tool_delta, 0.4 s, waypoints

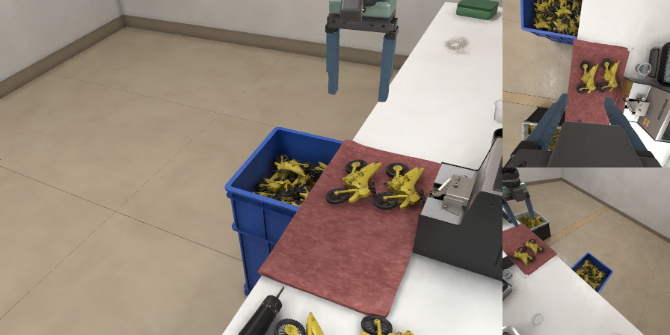R 125 365 631, 0 100 0, 90 0 -43, 64. Camera 1314, -6 62 78, 100 9 0

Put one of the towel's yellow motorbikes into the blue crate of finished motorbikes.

R500500592500500500500
